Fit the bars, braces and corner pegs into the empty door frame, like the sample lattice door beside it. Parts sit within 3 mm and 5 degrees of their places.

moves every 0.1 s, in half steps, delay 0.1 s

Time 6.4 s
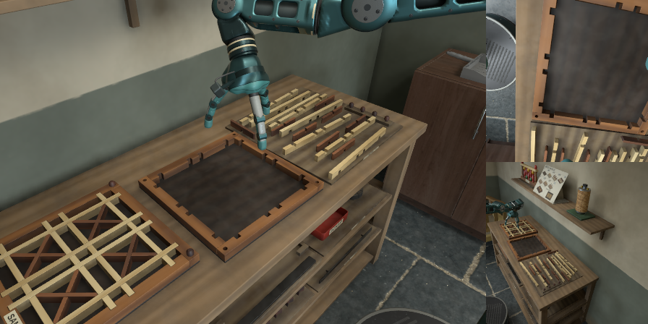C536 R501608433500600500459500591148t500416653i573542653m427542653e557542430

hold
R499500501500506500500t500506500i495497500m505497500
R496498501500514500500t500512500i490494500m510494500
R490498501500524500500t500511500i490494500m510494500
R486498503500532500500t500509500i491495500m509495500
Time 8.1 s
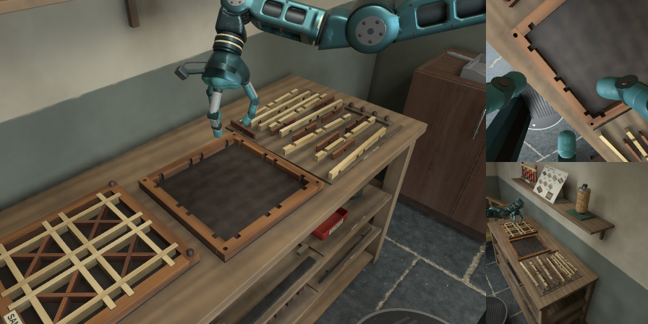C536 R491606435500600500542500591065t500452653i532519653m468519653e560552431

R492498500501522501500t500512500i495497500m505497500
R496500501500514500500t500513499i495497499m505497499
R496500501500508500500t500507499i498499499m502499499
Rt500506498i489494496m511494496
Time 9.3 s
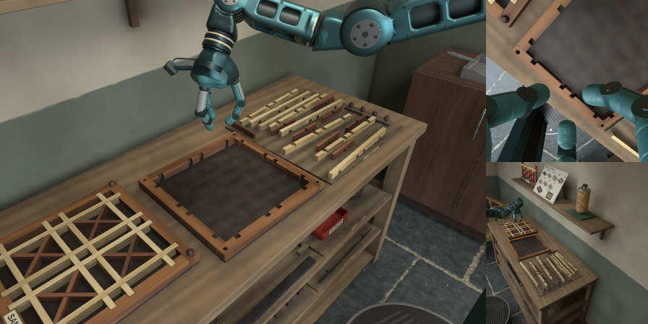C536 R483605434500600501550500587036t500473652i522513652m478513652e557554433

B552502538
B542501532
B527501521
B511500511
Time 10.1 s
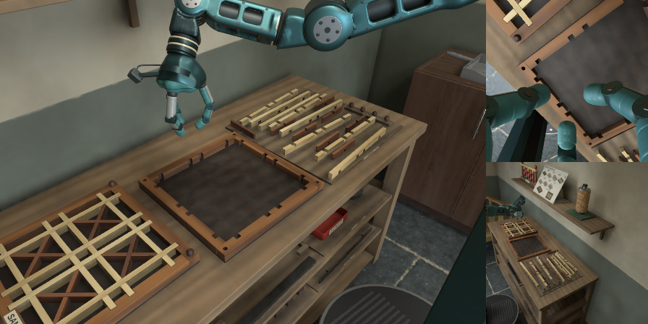C536 R469605426500600500535500594036t500474652i523513653m477513653e540554439

R493504500 B500500558
B500500547
B500500530
R505496502
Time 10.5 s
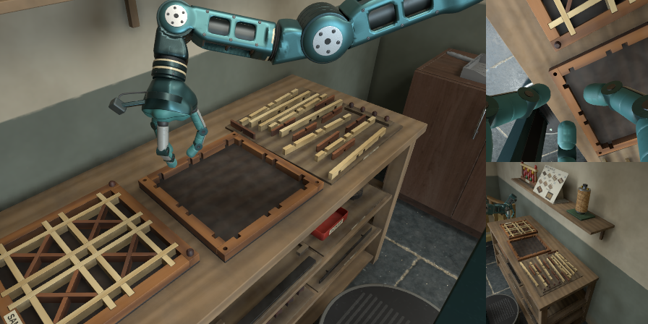C536 R467606401500600500520500598036t500474652i523513653m477513653e537554424

R503498507
hold
hold
hold
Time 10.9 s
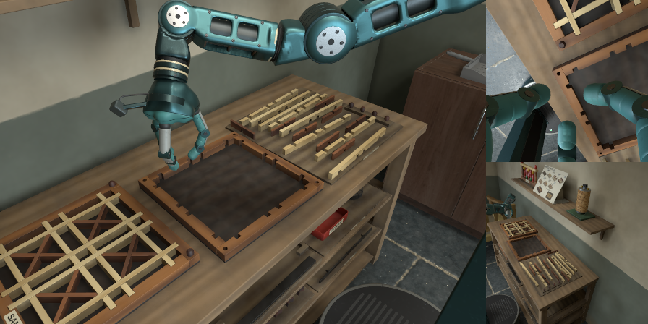C536 R468606400500600500519500598036t500474652i523513653m477513653e537554422

hold
hold
hold
R501498502
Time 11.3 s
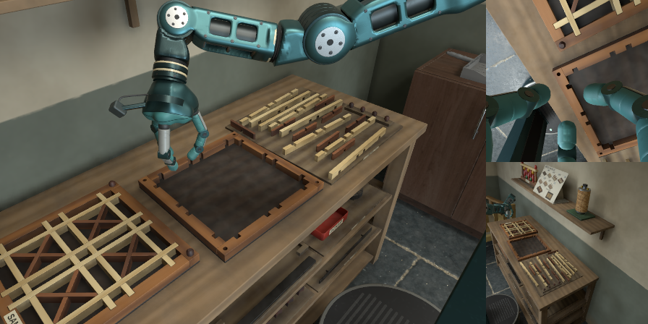C536 R468606400500600500520500598036t500474652i523513653m477513653e537554423

hold
hold
R510504513500506500500
R523508529500514500500
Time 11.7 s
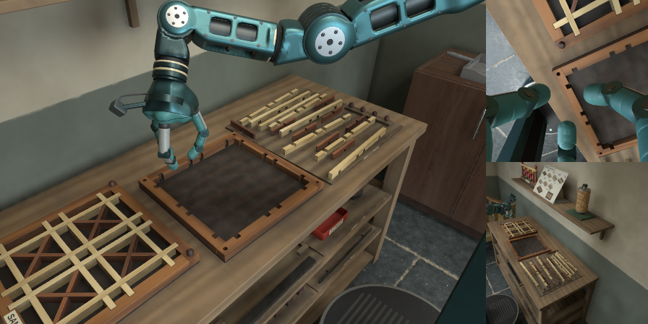C536 R468606401500600500520500598036t500474652i523513653m477513653e537554422

R542518554500526500500
R554524573500534500500
R562530583500540500500
R562530583500540500500
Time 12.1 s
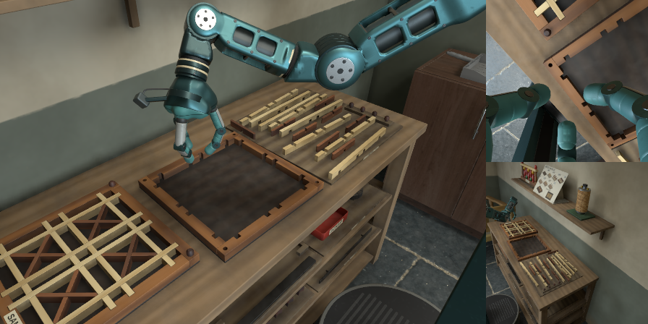C536 R477610412500600500539500592036t500474652i523513653m477513653e545569428

R561534581499540498500
R559534582501540497500
R559534582502540499500
R559534582502538499500
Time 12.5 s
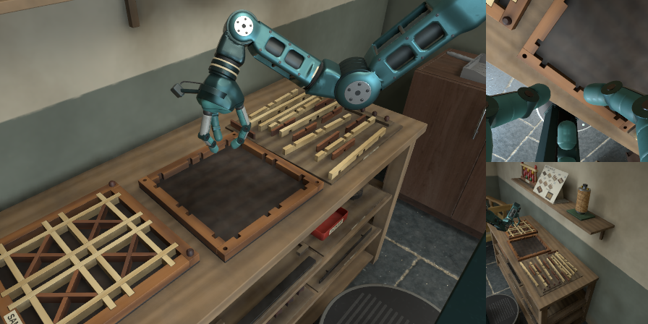C536 R489617430500600500564500577036t500474652i523513653m477513653e559584435

R559534582500538500500
R559534582500540500500
R561536581502540499500
R561536579502540499500
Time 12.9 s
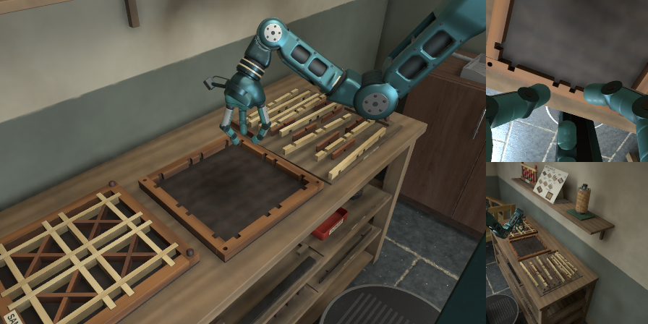C536 R502624447500600500583501556036t500474652i523513653m477513653e573593440

R561536579500540500500
R559536582500538500500
R559538582501538497500
R559538582501540497500
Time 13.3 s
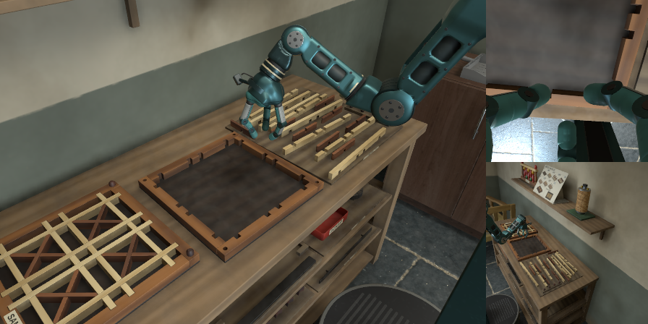C536 R515631464500600500595501530036t500474652i523513653m477513653e585599442

R561538581502540499500
R561538581502538499500
R561538581500538500500
R559538582500540500500
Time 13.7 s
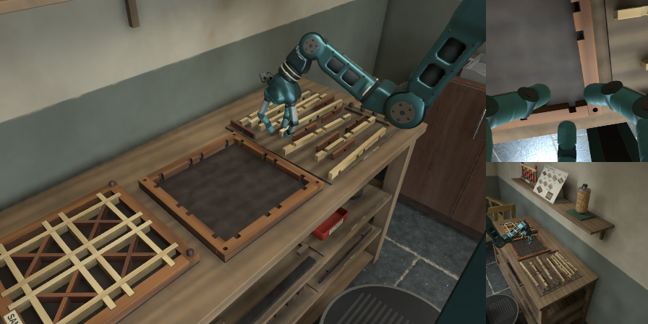C536 R528639481500600499600500502036t500474652i523513653m477513653e594602443

R559540582502540499500
R559540580502540499500
R561540581502540499500
R561540581502538499500
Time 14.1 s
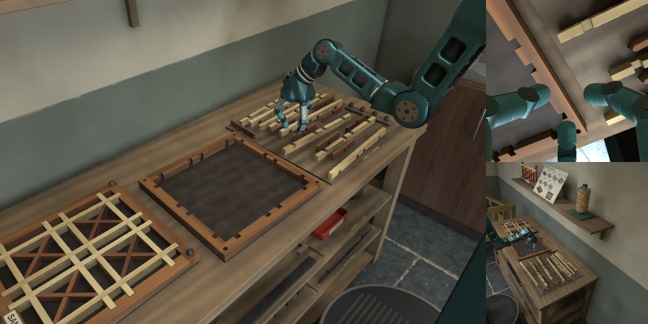C536 R540648498500600499596500473036t500474652i523513653m477513653e600602445

R559542582502538499500
R559542582502540499500
R559542582502540499500
R559542580502538499500
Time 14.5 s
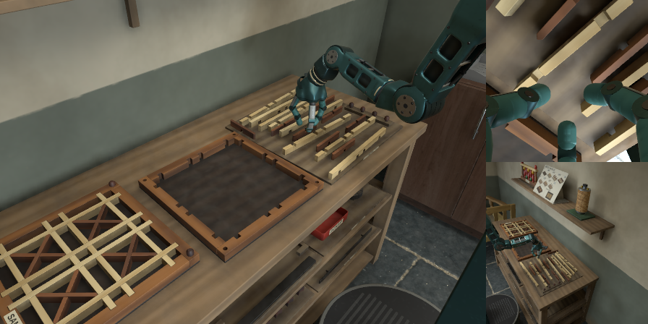C536 R553657515500600499585500447036t500474652i523513653m477513653e602602449

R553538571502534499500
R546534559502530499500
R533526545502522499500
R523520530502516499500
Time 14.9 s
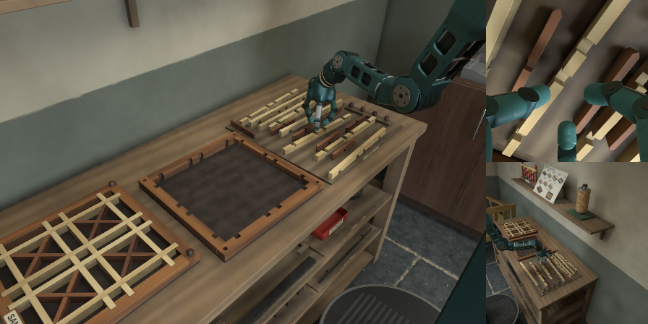C536 R563665529500600499570499428036t500474652i523513653m477513653e603600456

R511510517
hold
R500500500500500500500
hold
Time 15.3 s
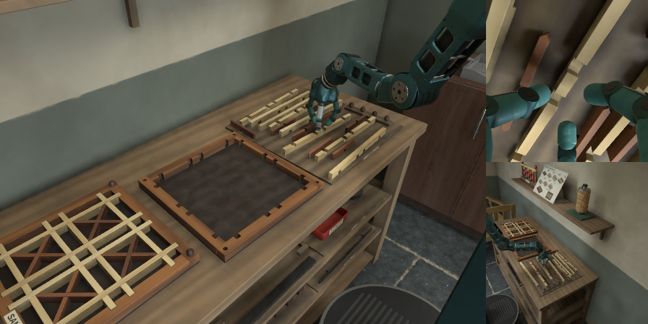C536 R566666532500600500566500425036t500474652i523513653m477513653e603599459

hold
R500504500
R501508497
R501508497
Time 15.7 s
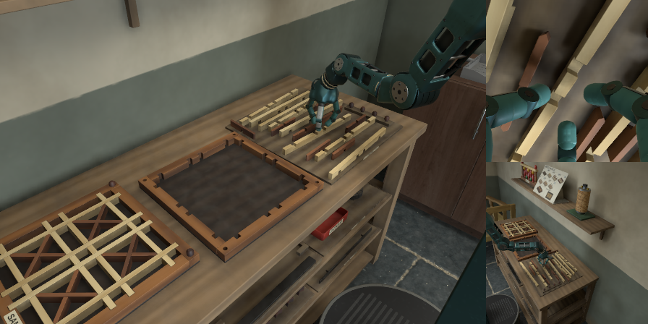C536 R566667532500600500566500425036t500474652i523513653m477513653e603599459

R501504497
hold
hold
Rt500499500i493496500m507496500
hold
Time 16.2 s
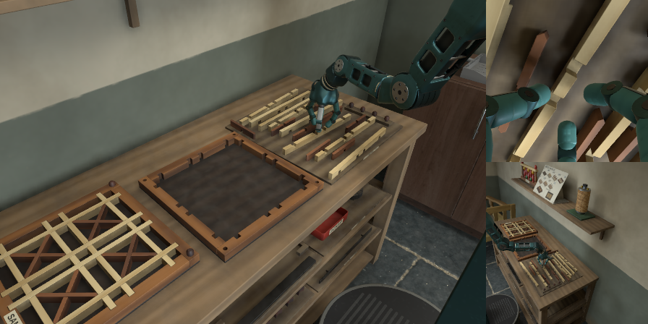C536 R566668531500600500566500425036t500474652i523513653m477513653e603599458

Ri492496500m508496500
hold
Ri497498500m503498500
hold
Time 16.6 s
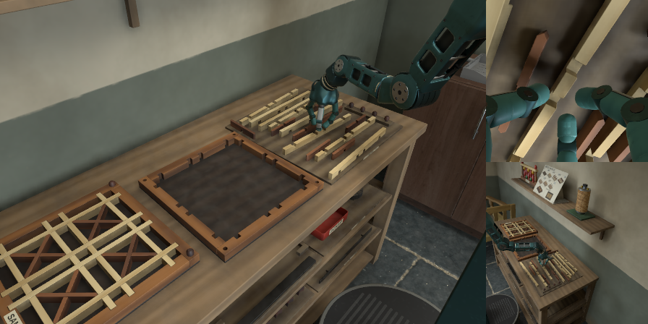C536 R566668531500600500566500425024t500473652i515508653m485508653e603599458

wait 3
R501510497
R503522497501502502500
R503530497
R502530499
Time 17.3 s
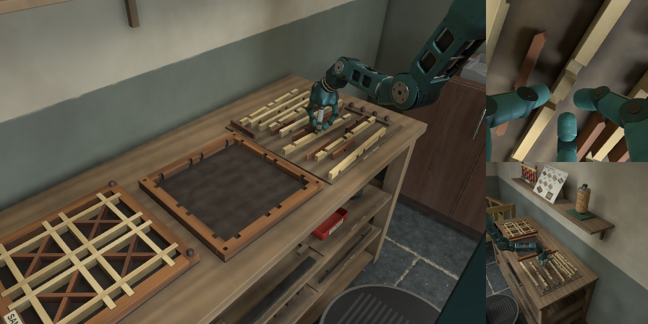C536 R566670531500600500566500424023t500473652i514508653m486508653e603599458

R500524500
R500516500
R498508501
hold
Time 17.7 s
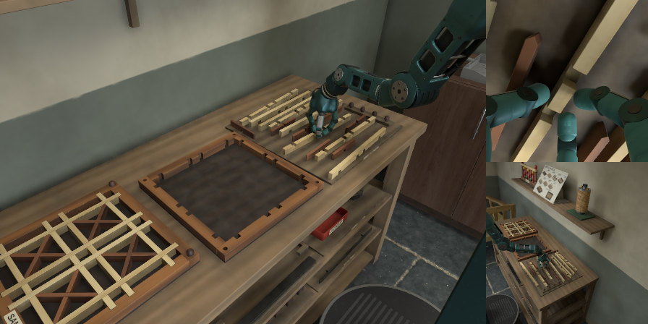C536 R566675531499600500565500424023t500473652i514508653m486508653e602599459

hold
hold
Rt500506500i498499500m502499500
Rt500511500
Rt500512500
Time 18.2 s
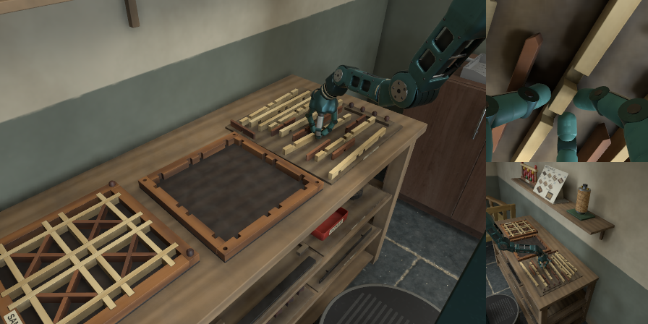C536 R566675531499600500565500424020t500476653i513508653m487508653e602599459

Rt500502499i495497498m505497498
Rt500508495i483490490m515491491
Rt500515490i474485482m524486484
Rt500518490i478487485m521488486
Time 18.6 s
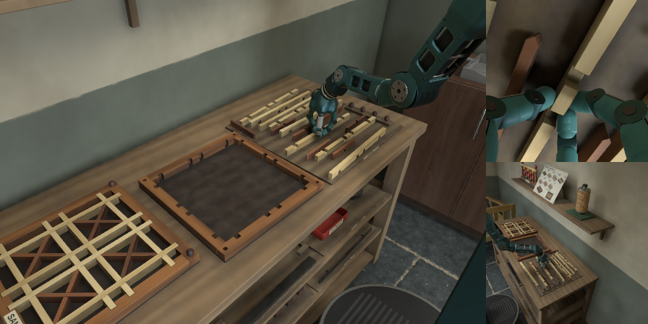C536 R566676531499600500565500424009t500479653i507504650m492505651e602599459

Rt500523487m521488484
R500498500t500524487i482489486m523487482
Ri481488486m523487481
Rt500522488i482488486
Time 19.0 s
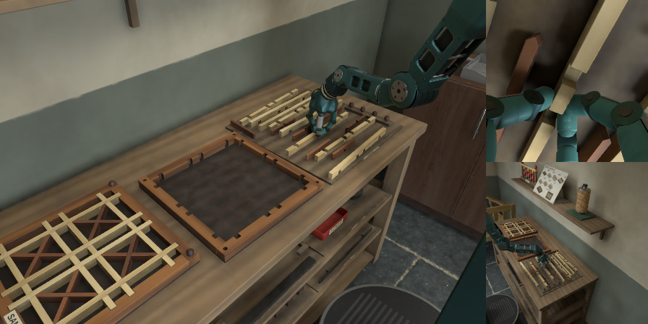C536 R566675531499600500565500424007t500479652i505503649m493504650e602599459

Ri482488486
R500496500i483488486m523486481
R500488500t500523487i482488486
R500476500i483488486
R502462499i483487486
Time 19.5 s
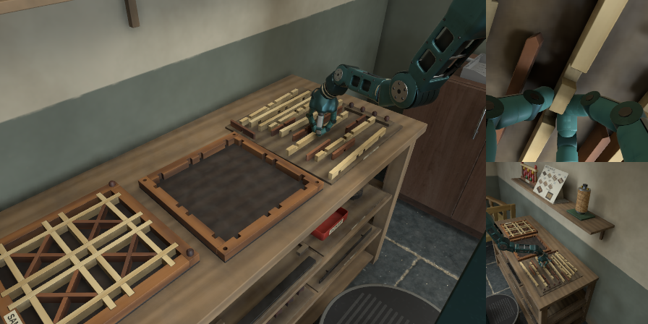C536 R566674531499600500565500424007t500479652i505503649m493504650e602599459

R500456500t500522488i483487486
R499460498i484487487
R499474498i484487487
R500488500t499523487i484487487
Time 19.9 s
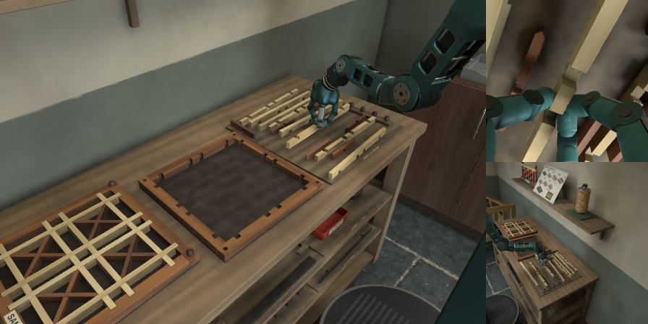C536 R566666531499600500565501424007t500479652i505503649m494504650e603600457

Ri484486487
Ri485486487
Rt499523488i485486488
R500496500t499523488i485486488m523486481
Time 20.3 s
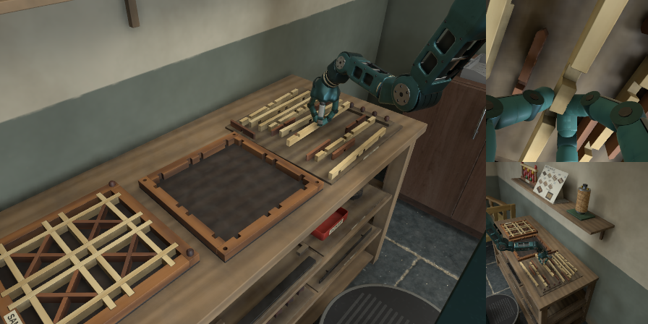C536 R566665531500600500565500424007t500479651i505503649m494504650e603600457

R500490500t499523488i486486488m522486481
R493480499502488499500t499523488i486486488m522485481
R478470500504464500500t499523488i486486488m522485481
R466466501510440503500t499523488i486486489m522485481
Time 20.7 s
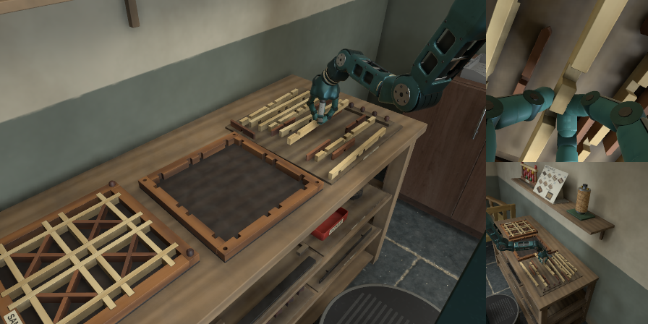C536 R565662531500600501570501428007t500479651i505503650m494504650e603600457

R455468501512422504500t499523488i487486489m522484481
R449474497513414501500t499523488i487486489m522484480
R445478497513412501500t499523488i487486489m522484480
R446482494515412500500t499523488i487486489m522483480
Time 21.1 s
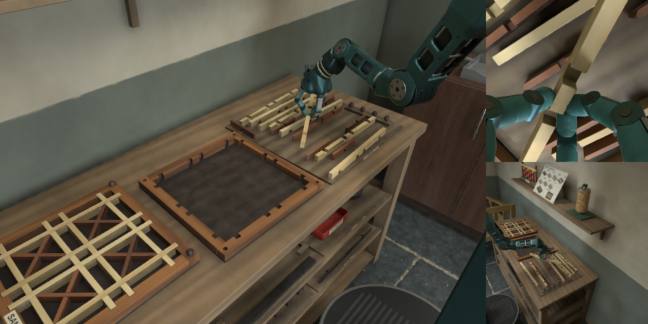C536 R555656531496600509597506477007t500479651i506503650m494504650e602598460

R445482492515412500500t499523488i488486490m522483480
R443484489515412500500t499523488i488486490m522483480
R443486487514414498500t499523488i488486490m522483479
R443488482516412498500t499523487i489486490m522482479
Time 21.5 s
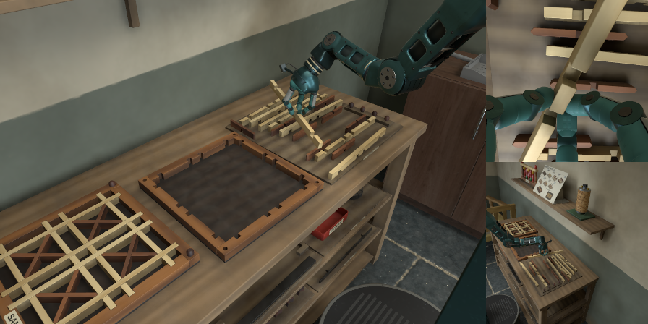C536 R544653529489598515592505539007t500479651i506503650m494504650e596594467

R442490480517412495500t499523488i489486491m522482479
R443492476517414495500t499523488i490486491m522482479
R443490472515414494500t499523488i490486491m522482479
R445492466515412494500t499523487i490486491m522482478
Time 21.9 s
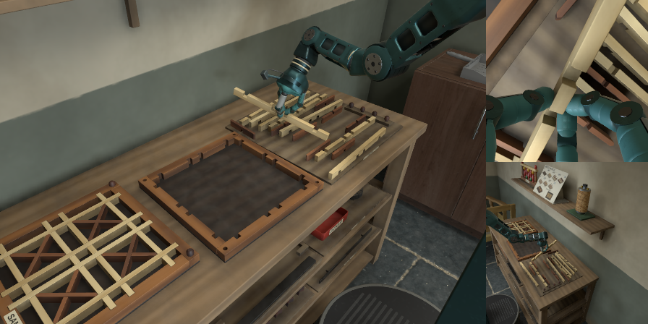C536 R531651524482597518551494586007t500479651i506503650m494504650e587587474

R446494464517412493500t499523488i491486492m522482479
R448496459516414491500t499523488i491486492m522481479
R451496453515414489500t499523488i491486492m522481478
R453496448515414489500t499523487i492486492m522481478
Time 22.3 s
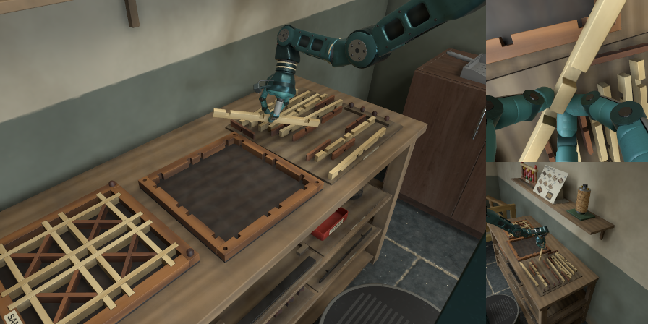C536 R520650516477596515490482598007t500479651i506503650m494504650e576579476

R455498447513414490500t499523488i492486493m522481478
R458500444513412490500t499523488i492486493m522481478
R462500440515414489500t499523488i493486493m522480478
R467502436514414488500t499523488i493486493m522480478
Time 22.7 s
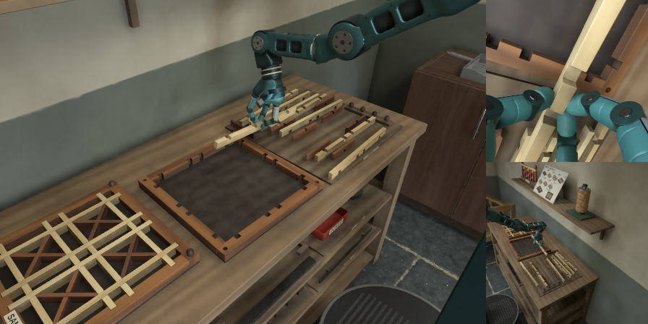C536 R511650505476596510433476570007t500479651i506503650m494504650e564572472

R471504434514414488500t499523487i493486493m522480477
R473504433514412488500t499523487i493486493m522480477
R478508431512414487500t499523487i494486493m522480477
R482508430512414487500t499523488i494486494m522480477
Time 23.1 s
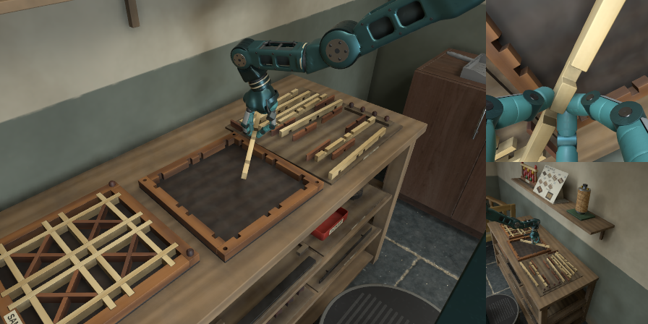C536 R505651491479598506403479515007t500479651i506503650m494504650e557573462

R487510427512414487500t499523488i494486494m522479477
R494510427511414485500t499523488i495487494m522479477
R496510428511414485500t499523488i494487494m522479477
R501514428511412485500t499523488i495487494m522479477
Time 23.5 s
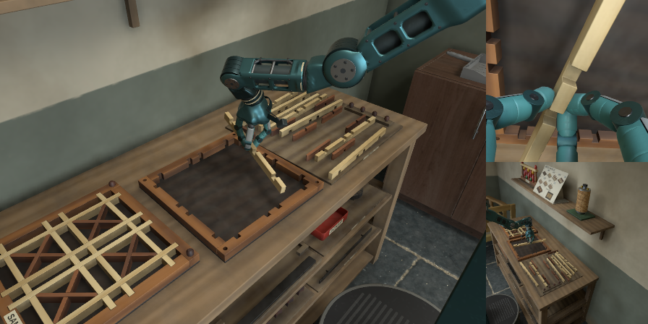C536 R503653476487599503412490454007t500479651i506504650m494504650e556578448

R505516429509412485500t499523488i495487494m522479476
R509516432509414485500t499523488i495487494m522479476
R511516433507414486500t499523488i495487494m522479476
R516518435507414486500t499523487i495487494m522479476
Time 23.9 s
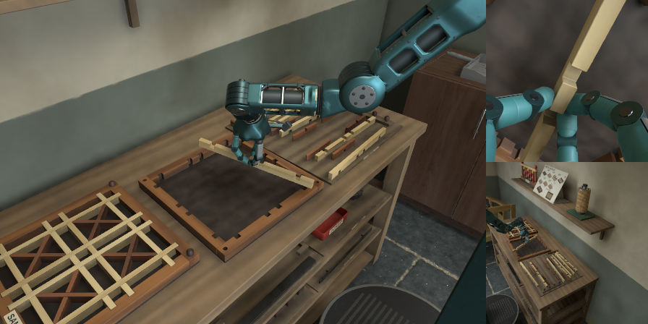C536 R504656461495600505456503410007t500479651i506504650m494504650e563587436

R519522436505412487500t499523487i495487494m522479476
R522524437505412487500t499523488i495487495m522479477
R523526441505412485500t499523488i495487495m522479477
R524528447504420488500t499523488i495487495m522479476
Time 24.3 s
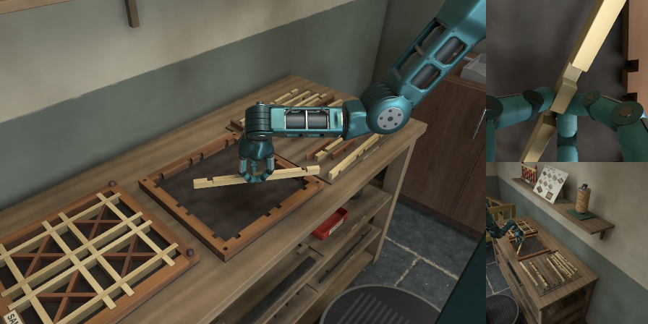C536 R508660448501600509519508402007t500479651i506504650m494504650e575595428

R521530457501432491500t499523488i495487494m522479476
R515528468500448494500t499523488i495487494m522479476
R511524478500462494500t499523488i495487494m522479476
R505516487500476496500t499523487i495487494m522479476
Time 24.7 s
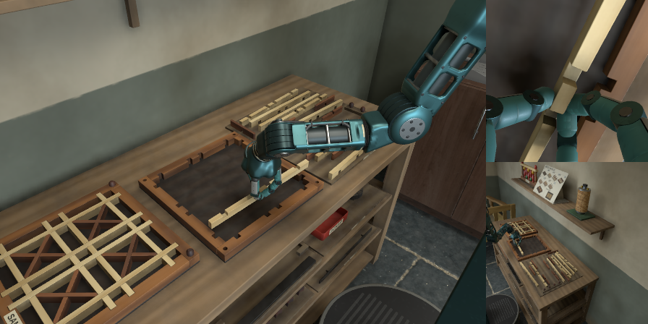C536 R512666440504599511561507421007t500479651i506504650m494504650e585600426

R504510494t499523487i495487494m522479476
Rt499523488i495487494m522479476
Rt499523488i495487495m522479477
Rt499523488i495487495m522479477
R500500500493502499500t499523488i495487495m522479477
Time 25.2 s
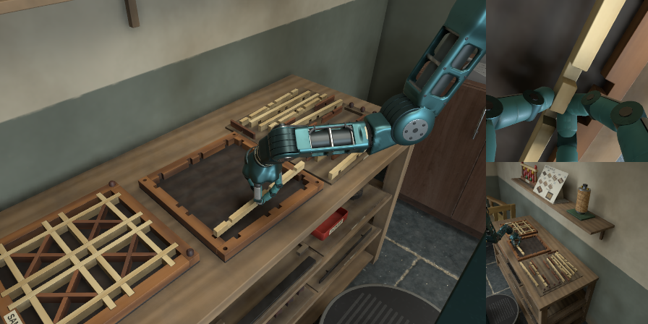C536 R513668439505599512566506425007t500479651i506504650m494503650e587600425

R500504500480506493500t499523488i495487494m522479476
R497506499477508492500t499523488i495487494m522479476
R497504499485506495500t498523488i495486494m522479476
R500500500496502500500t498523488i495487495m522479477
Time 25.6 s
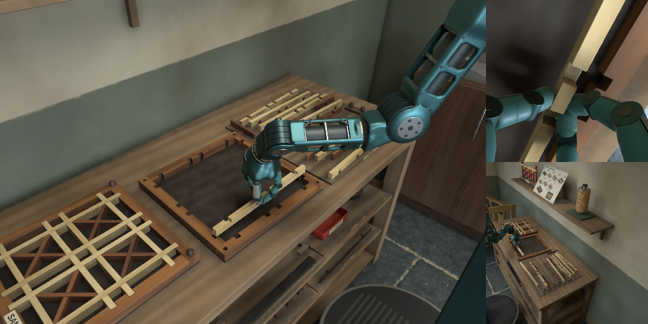C536 R513669438508600501564496423007t500479651i506504650m494503650e584600427

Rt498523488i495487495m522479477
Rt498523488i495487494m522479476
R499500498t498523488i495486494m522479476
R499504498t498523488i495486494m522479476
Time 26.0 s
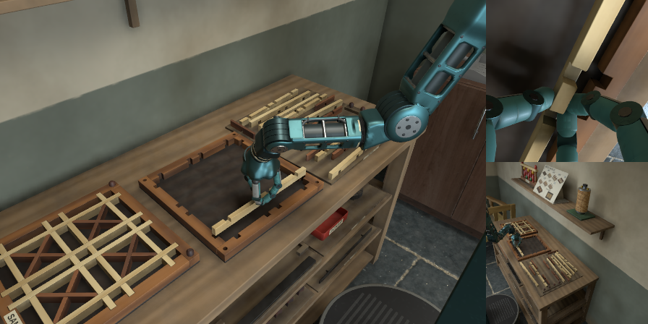C536 R513669438508600499563494423007t500479651i506504651m494503650e584600427

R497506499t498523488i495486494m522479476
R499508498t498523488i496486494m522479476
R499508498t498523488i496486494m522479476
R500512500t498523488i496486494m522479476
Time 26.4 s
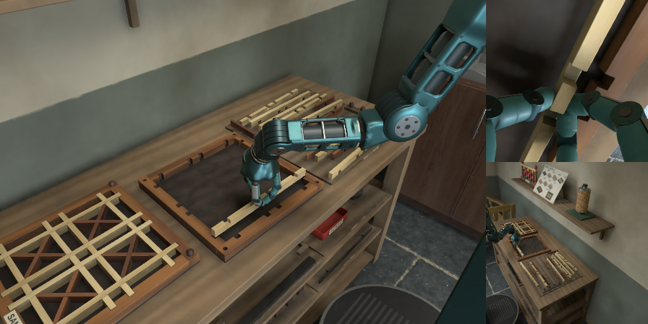C536 R512670438508600499563494423007t500479651i506504650m494503650e584599427

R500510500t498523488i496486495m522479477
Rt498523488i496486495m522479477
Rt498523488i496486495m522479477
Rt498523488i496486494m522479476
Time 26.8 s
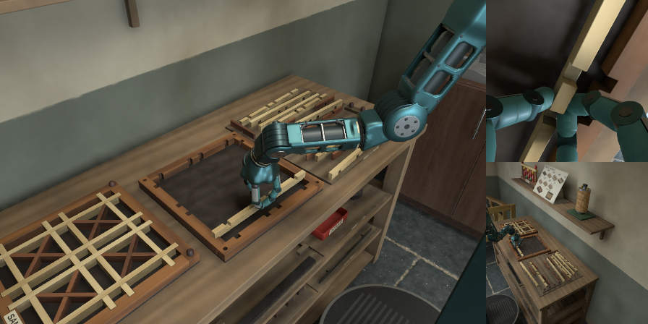C536 R512672438508600499563494423007t500479651i506504650m494503650e583599427

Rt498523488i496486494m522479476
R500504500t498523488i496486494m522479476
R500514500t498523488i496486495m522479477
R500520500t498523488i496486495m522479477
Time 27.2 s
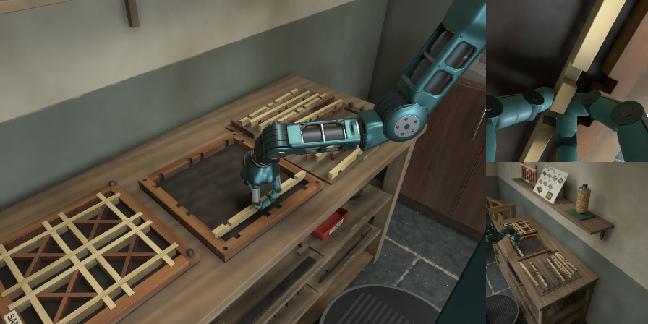C536 R512673438508600499563494423007t500479651i506504650m494503650e583599427

R500520500t498523488i496486495m522479477
R500512500t498523488i496486495m522479477
R500504500501500502500t498523488i496486495m522479477
Rt498523488i496486495m522479477
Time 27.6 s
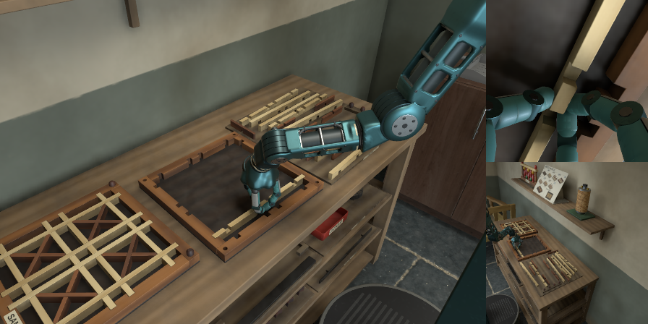C536 R512676438508600499563494423007t500479651i506504650m494503650e582599427

Rt498523487i496486494m522479476
R500500500t498523487i496486494m522479476
Rt500493500i506504500m494504500
Rt500490500
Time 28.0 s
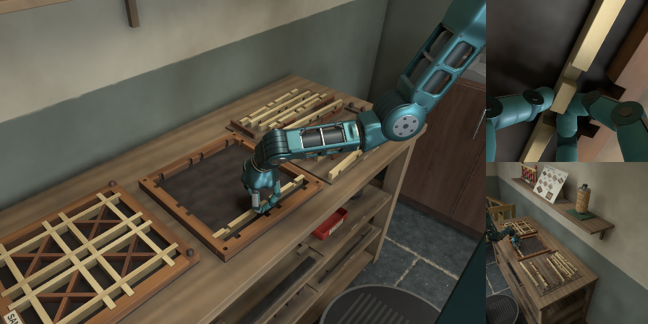C536 R512676438508600499563495423007t500479651i506504650m494503650e582599427

Rt500488500i506504500m494504500
Rt500494500i505503500m492505501
Rt500501501i503501501m495503502
Rt500505501i501501502m498501503
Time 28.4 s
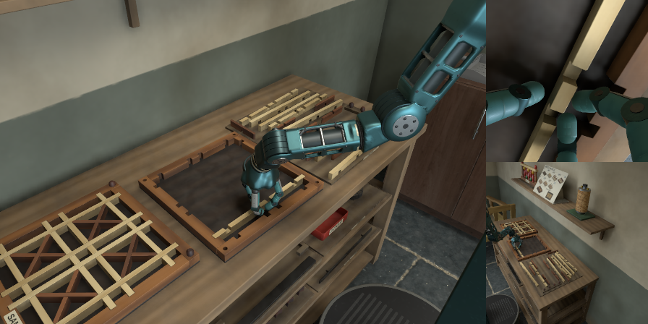C536 R512676438508600499563495423025t500468651i513508650m487508649e582599427

hold
hold
hold
hold
R500486500
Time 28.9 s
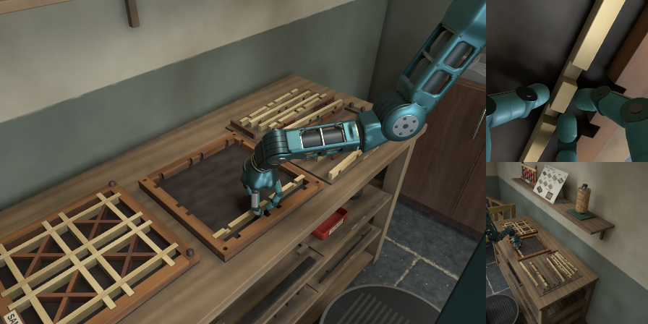C536 R512676438508600499563495423023t500473652i514508652m486508652e582599427

R500472500
R500464500
R503466503499502498500
R517472519497516499500
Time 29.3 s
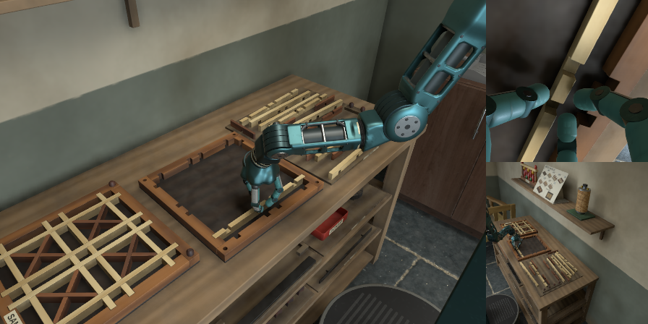C536 R512672438507600499563495423023t500473652i514508652m486508652e584599427

R530478537496532500500
R543484552494546502500
R550486559494554502500
R554488564494556500500
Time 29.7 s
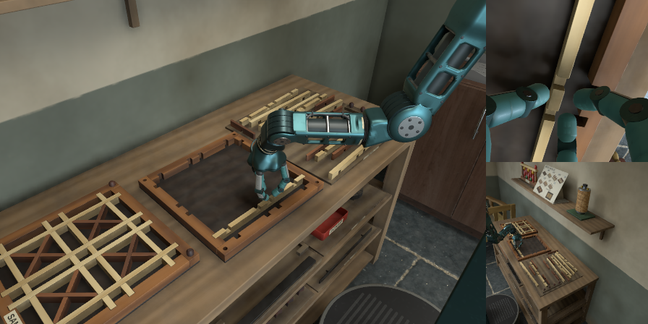C536 R518667444507600495547493412023t500473652i514508652m486508652e588601429

R554490564494556500500
R554492564494558502500
R554494564495558504500
R556494563497556503500
